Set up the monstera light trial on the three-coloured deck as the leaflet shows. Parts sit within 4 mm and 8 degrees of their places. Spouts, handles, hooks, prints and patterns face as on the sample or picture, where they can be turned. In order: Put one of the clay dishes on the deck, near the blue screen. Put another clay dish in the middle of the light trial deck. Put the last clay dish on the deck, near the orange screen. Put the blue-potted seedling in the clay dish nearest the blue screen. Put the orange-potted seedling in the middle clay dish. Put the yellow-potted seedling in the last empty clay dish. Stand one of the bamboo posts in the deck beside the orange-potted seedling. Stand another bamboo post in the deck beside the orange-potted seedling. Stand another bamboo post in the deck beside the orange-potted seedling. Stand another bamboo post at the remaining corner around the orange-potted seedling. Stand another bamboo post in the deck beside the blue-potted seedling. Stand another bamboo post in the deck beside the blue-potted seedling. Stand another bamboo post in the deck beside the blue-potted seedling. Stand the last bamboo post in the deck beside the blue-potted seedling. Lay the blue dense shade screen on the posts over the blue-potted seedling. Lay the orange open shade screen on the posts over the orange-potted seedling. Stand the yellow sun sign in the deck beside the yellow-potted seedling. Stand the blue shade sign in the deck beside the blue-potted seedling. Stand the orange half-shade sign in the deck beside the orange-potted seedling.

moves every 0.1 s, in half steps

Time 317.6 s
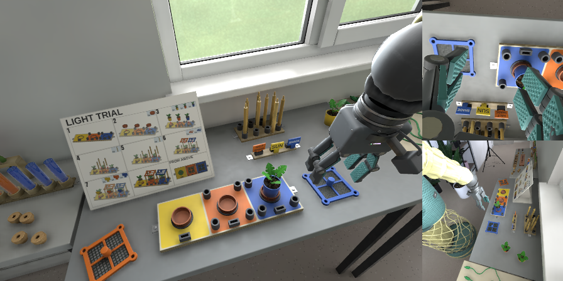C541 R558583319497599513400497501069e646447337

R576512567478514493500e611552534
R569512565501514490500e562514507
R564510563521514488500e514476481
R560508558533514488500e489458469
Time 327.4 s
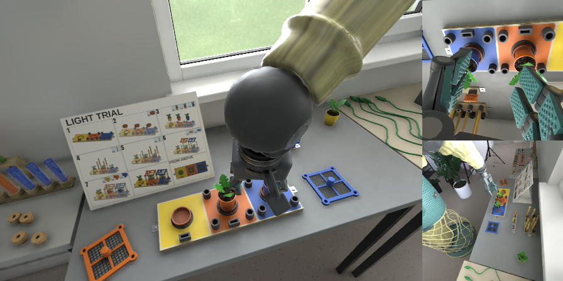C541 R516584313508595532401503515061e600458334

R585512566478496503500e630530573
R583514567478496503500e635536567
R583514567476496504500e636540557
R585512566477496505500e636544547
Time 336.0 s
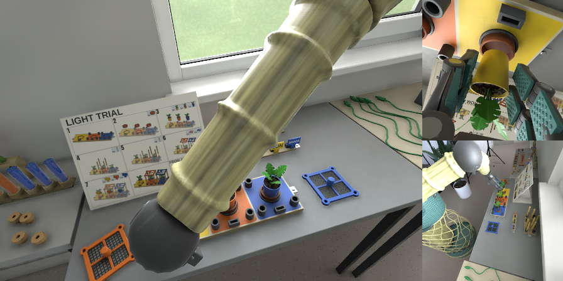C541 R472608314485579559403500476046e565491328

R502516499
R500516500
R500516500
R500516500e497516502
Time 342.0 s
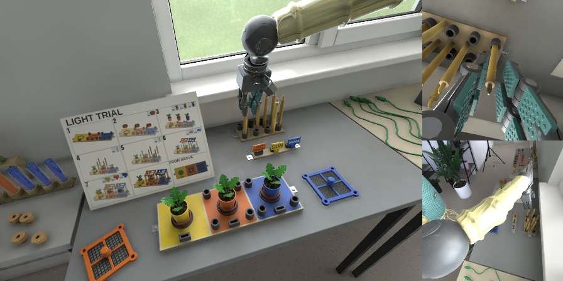C541 R523590392494597524403500476020e641501363

hold
R499498498500500500479
hold
hold
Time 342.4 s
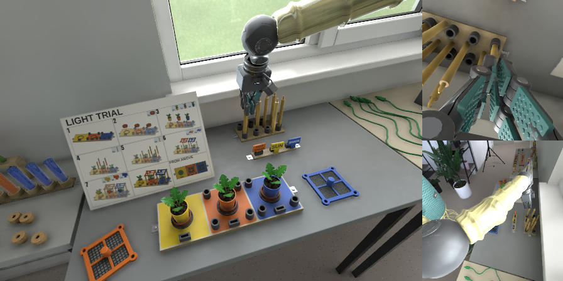C541 R523590392494597524403500476005e641501363

hold
R500498500
R500486500
R498470497
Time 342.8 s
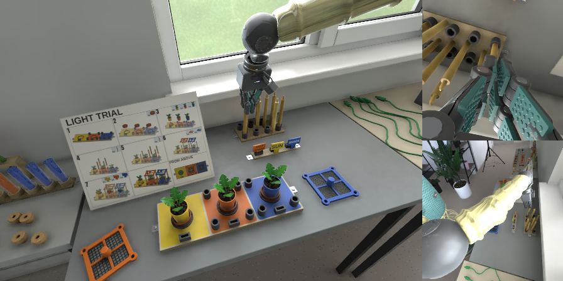C541 R523588393494597524403500476004e642500363

R494460487
R486460476e492482496
R470470448e479484494
R456482423e461482492
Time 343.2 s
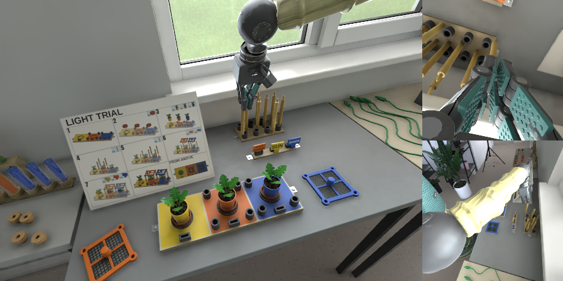C541 R519581384494597524403500476004e640496362

R449490412e451484491
R448492407e448488491
R448494407e447490489
R449496409e442486485
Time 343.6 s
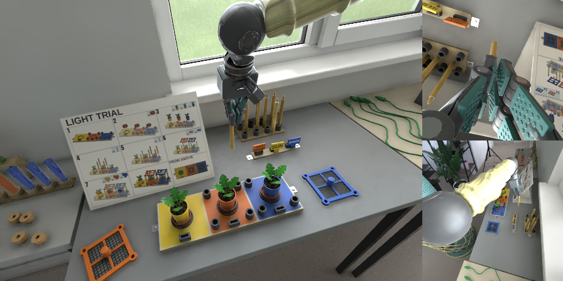C541 R508579364494597525403500476004e629493360

R449496409e441484484
R449496409e438488483
R448498407e435490481
R448500410e432492478
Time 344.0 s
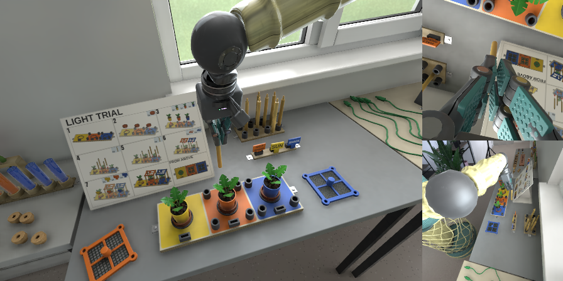C541 R497579344495597525403501476004e615490356

R451502415e437494477
R457502421e442498478
R470506443e458500484
R482510466e475502490
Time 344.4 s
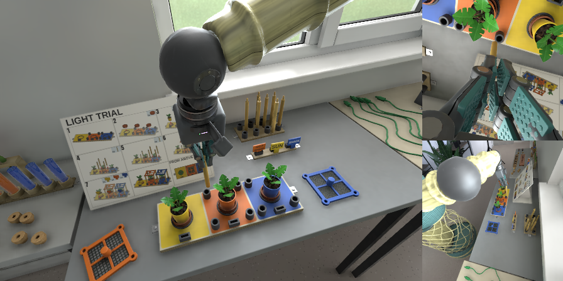C541 R489580330495597525403501476004e602489351

R491506487e489504498
hold
hold
R502500499
hold
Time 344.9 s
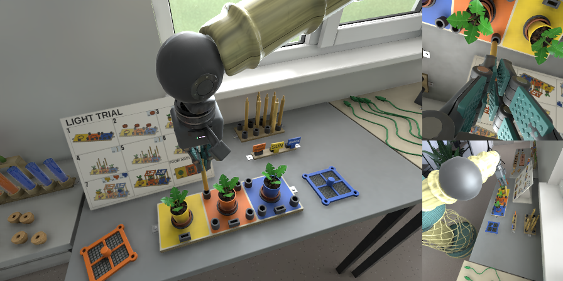C541 R488580329494597524403500476004e601490351

hold
R500506500498500501500
R499512498497500502500
R500516500
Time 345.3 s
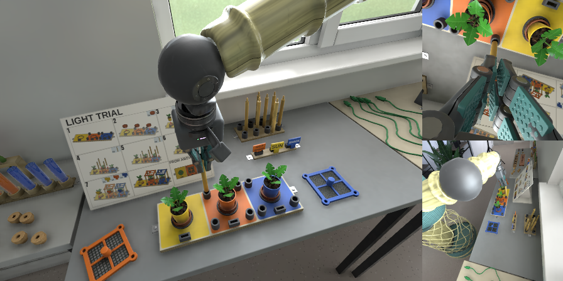C541 R488582329494597523403499476004e601491351

R500516500
R499520498
R501526497
R500534500e496522505
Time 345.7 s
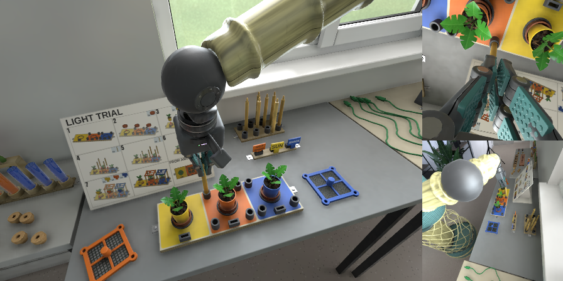C541 R488585328493597524403499476004e600492351

R499538503e497528507
R499536503
R499532503
R501534502
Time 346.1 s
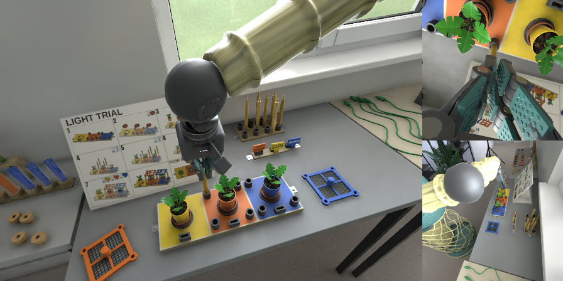C541 R488588329493597525403499476004e600494351

hold
hold
R500516500
R501502497
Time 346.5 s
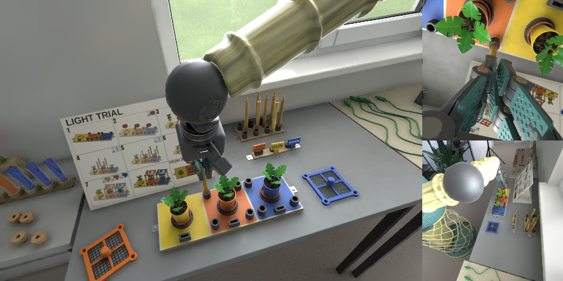C541 R488588329493597525403499476004e600493351

R501498497e505506504
hold
hold
R501498497500500500514
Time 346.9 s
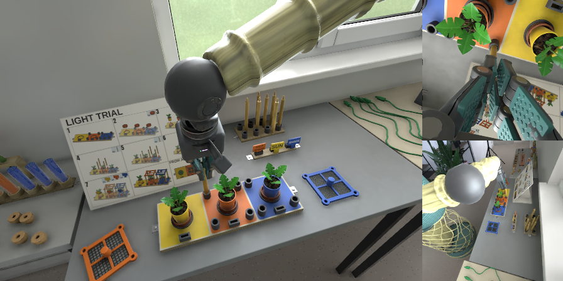C541 R488588329493597523403499476004e600494352

hold
R500498500
hold
R500496500
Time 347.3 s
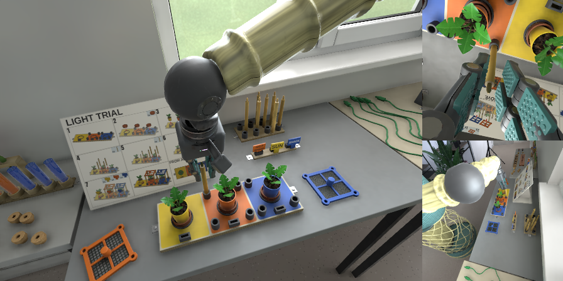C541 R488588329493597523403499476020e600494352

R501484494
R505468497
R520456523e533480507
R538454554e557486517
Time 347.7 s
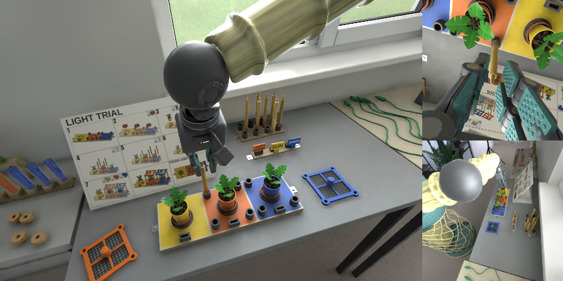C541 R490582330493597524403499476020e604490352

R550468580e569492521
R551484591e570502523
R548494595e566506521
R548498595502500499500e563508519
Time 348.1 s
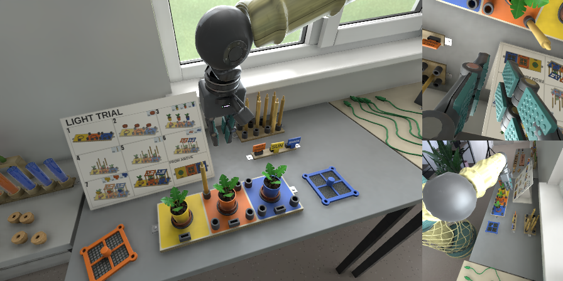C541 R499577346493597523403499476020e619490357

R551500596e562512517
R550504594e558512515
R548504595e554514512
R548506595502500499500e551516512
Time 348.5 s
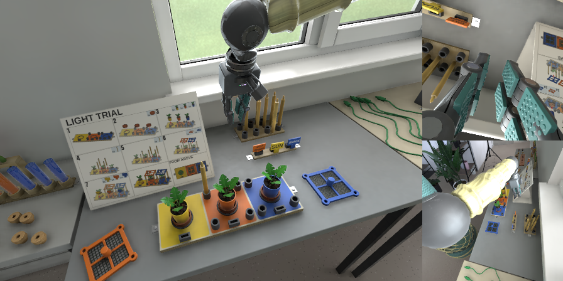C541 R511578370493597523403499476020e632493360

R550506594e547516510
R548506595e546514508
R545508590e539518508
R541510581e530516506
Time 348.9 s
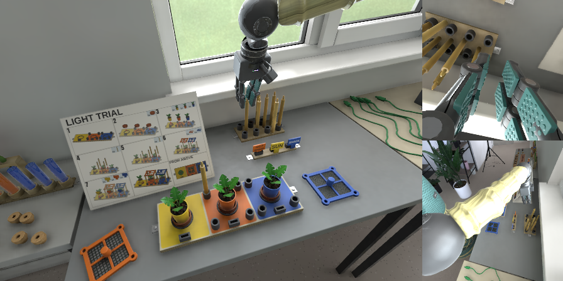C541 R520579388494597524403499476020e642497362

R529512558502500499500e519512504
R516510535e509510503
R505506516
hold
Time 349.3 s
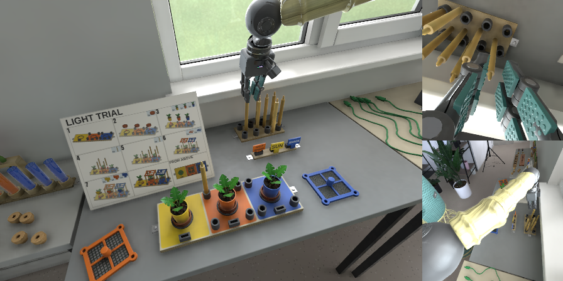C541 R526582400494597524403500476020e645499363

hold
hold
R499508498
R498518501
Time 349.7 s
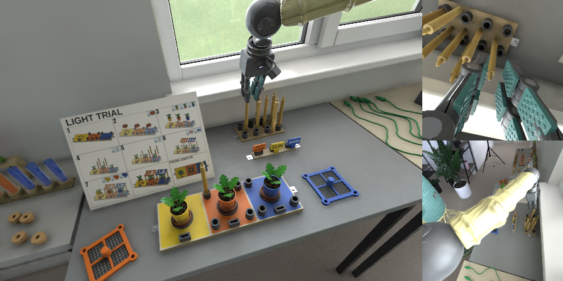C541 R526582400494597524403500476020e645499363

R498528504
R497530507
R499526506
R499518503
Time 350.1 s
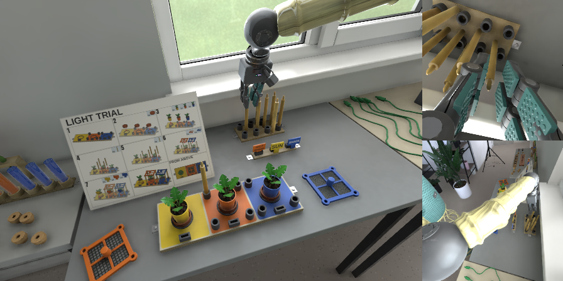C541 R525588401494597524403500476020e643501363

R498508501
hold
hold
hold
R500500500502500499480
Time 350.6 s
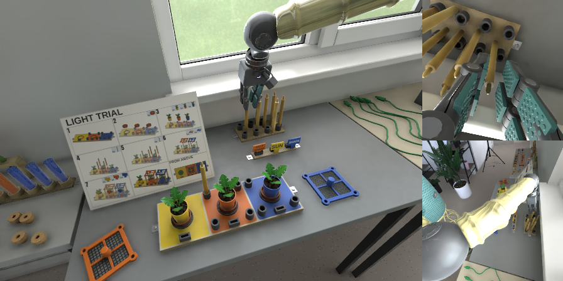C541 R525590401494597524403500476020e642502364

Re503506501
hold
hold
hold
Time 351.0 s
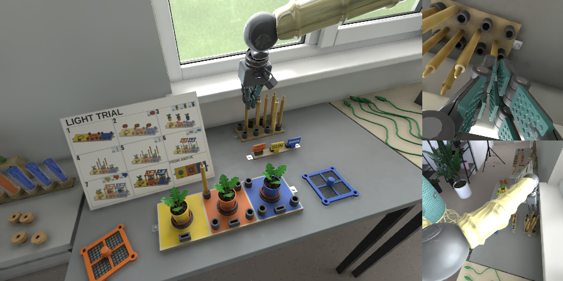C541 R525590401494597525403500476004e643503364

hold
R499492498
R499478498
R498466494
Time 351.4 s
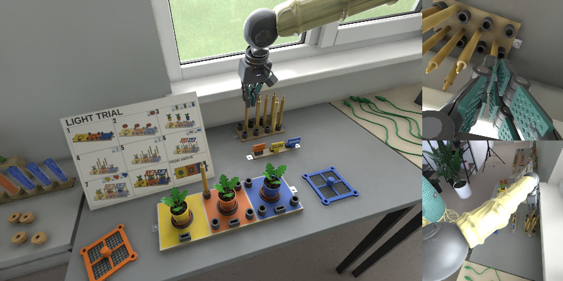C541 R525587401494597525403501476004e643502363

R497458485
R492464462e507482496
R484474432e495484496
R478486412500502500500e489482495
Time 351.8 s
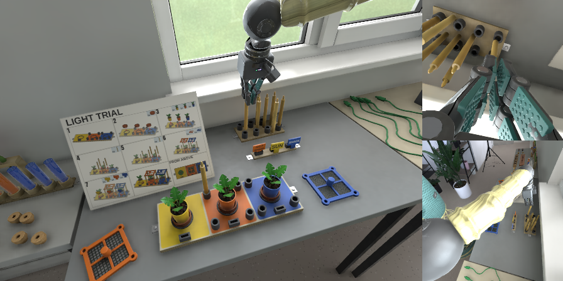C541 R523580391494597525403500476004e643497362

R477490403e484480494
R477494400e479484494
R475494401e477484494
R477496403e471482493
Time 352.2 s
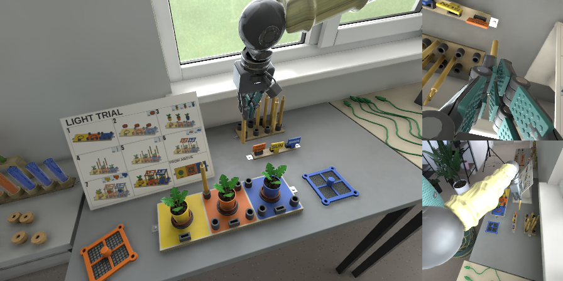C541 R519579372494597526403500477004e639493361

R475496401e468484492
R477498400e463486491
R477498400e460486490
R476500406e460486490
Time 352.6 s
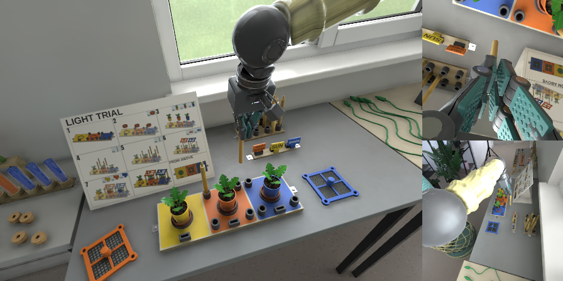C541 R513578348494597525403500477004e631490359

R478502412e459486489
R484506429e466492492
R490508452
R495508477
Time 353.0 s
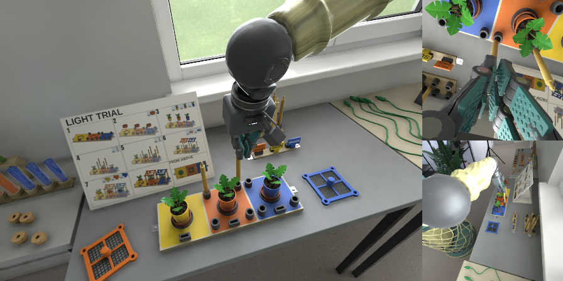C541 R511580334495597525403501477004e623488357

R497504492
hold
hold
R499506498
R499512498501498502500
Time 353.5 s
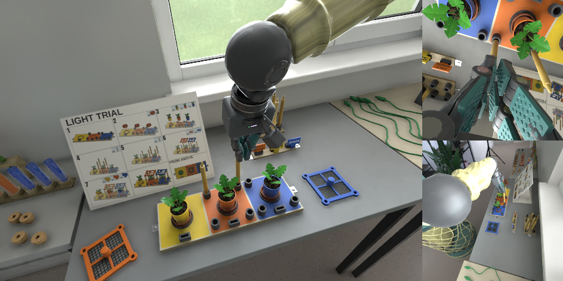C541 R510581334495597525403501477004e622488357

R500514500
R500514500
R501520497
R499528498e493520504
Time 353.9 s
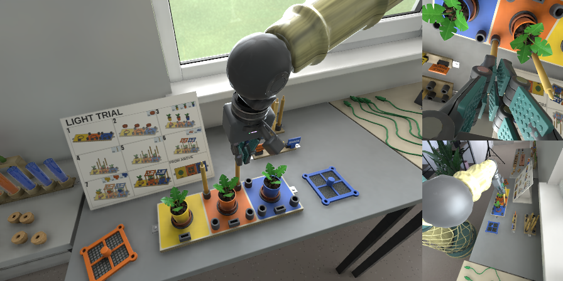C541 R510584334494596526403500476004e621489357

R500532500
R501538502
R501538504
R499532503
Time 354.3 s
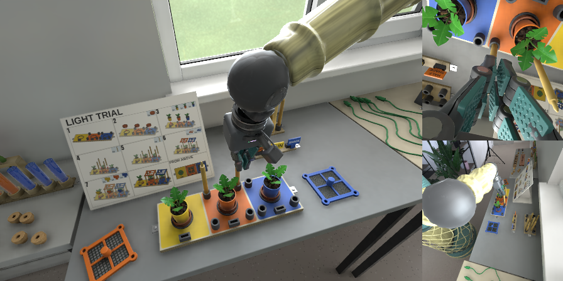C541 R510588334493596526403500476004e620492358

R501532502
hold
hold
R501516502
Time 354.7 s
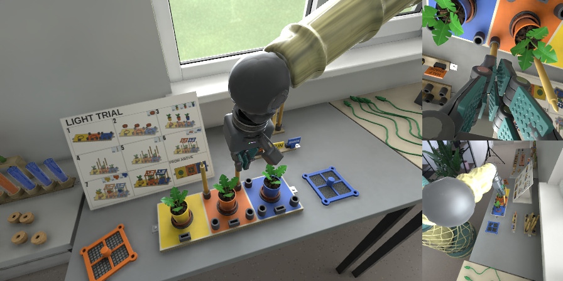C541 R510589334493596528403500476004e620491357

R502502499e504506502
R502498499e504506502
Re501504502
hold
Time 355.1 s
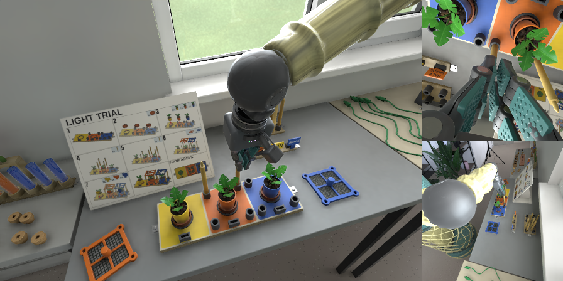C541 R510588334494596526403500476004e620492358

hold
R499498498500500500514
hold
hold
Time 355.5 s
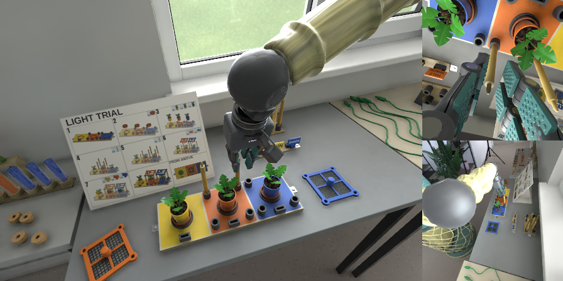C541 R510588334494596526403500476019e620492358

hold
R502496499
R501482494500502500500
R505466497500504500500
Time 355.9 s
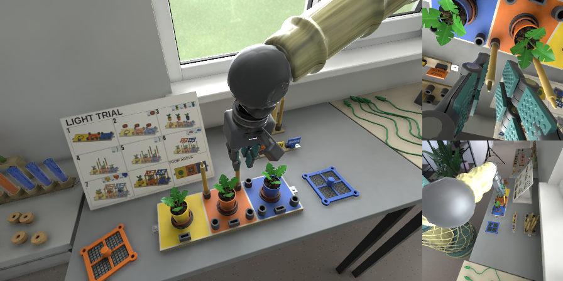C541 R511586333494596526403500477020e621491357

R514454524499510498500e529482500
R526454562499516498500e547490505
R534470588497520499500e554498510
R536484601498522501500e553504511
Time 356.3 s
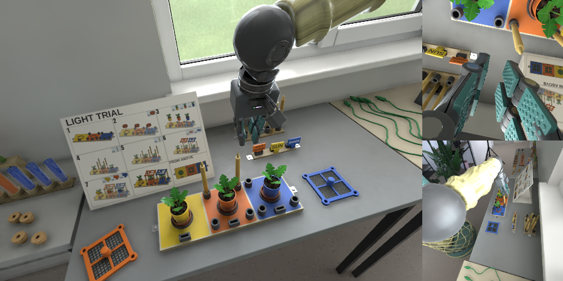C541 R516578347497597525401500489020e629488358

R534496602500522500500e544510509
R534500602502522499500e539512508
R533504605502522499500e534516508
R533506605500522500500e529514507
